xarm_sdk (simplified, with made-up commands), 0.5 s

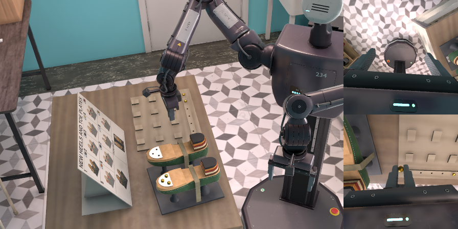R 255 -506 987, 0 0 -100, -75 -66 0, 12. L 510 34 1109, 0 0 -100, 0 -100 0, 110. Base. Camera 1447 171 2241, -64 -36 -67, -43 90 -8
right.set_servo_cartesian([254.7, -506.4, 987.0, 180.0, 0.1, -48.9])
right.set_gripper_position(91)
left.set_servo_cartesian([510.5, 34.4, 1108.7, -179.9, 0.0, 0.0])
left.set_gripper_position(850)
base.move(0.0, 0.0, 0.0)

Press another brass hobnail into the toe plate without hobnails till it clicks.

right.set_servo_cartesian([373.1, -486.1, 1009.5, 180.1, 0.1, -48.9])
right.set_gripper_position(0)
left.set_servo_cartesian([510.8, 34.5, 1108.4, -179.9, 0.0, 0.0])
